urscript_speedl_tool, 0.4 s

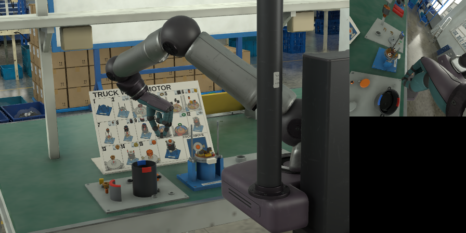R -55 473 1708, 3 100 1, 100 -3 5, 0, tips 15 37 124, 16 55 125, 7 45 63, -10 42 56, -22 42 51. Base. Camera 662, -1 24 97, 100 3 0

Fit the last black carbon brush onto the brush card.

speedl(in_tool([0.137, 0.187, -0.055, 0.01, 0.03, -0.34]), a=5)
rq_move(255)
set_thumb([0.000, 0.000, 0.000])
set_index([0.000, 0.000, 0.000])
set_middle([0.000, 0.000, 0.000])
set_ring([0.000, 0.000, 0.000])
set_little([0.000, 0.000, 0.000])
set_base([0.000, 0.000, 0.000])
